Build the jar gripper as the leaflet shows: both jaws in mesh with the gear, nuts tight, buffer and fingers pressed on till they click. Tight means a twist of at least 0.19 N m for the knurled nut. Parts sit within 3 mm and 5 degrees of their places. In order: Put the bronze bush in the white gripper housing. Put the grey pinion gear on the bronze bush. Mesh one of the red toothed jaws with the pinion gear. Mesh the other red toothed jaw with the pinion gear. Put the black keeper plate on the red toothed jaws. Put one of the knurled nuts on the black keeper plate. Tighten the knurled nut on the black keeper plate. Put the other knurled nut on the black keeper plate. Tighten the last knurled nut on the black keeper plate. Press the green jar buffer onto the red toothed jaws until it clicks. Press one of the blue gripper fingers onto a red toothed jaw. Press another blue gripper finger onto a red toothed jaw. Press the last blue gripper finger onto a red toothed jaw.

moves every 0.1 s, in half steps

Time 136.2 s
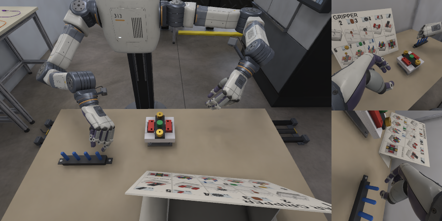C548 R445629323474578443591499458014t515526624i515567625m506543574r490540566l478539560e374618407 L545611364444582514523500597033t515477624i524429625m506429625r490460566l479461559e598576460

R480518484509518497500
R490510493503508499500
hold
hold
hold
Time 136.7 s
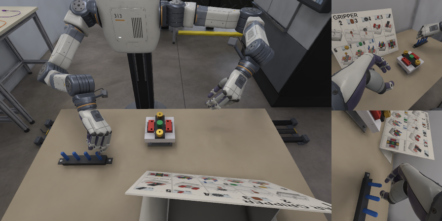C548 R443631322472579446588500453014t515526624i515567625m506543574r490540566l478539560e376618407 L545611364444582514523500597033t515477624i524429625m506429625r490460566l479461559e598576460

R502512501502500501500t500505500i500496500
R502524501503500499500
R500530500i500495500
R500526500t500504500i500495500
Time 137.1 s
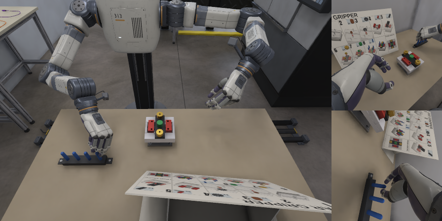C548 R444635322472580447588500453008t515531624i515563625m506543574r490540566l478539560e376620408 L545611364444582514523500597033t515477624i524429625m506429625r490460566l479461559e598576460

R500518500i500495500
Rt500503500i501495500
Rt500504500i501495500
Ri501495500
